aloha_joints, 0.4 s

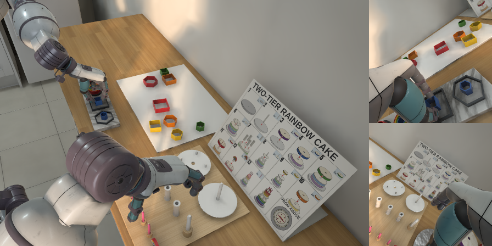R joints 131 100 -59 114 -85 87 -165, 518 -584 1127, 0 0 -100, 100 0 0, 119, tips 21 -14 152, 30 130 154, 6 130 155. L joints 147 47 -105 139 60 -78 92, 589 66 911, 3 -1 -100, -99 10 -3, 10, tips 21 -36 153, 24 -78 155, 9 -55 79. Torso joints 281. Base. Camera 339 -887 1711, 42 58 -70, 84 -54 6
[2.560, 0.814, -1.832, 2.432, 1.044, -1.364, 1.609, 0.09, 0.021, -0.036, 0.153, 0.024, -0.078, 0.155, 0.009, -0.055, 0.079, 2.285, 1.747, -1.025, 1.992, -1.490, 1.523, -2.872, 1.00, 0.021, -0.014, 0.152, 0.030, 0.130, 0.154, 0.006, 0.130, 0.155, 0.281, 0.000, 0.000, 0.000]

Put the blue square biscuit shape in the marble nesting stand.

[2.546, 0.813, -1.838, 2.433, 1.025, -1.364, 1.614, 0.00, 0.022, -0.045, 0.151, 0.025, -0.068, 0.153, 0.009, -0.055, 0.078, 2.284, 1.746, -1.025, 1.992, -1.490, 1.523, -2.872, 1.00, 0.021, -0.014, 0.152, 0.030, 0.130, 0.154, 0.006, 0.130, 0.155, 0.281, 0.000, 0.000, 0.000]
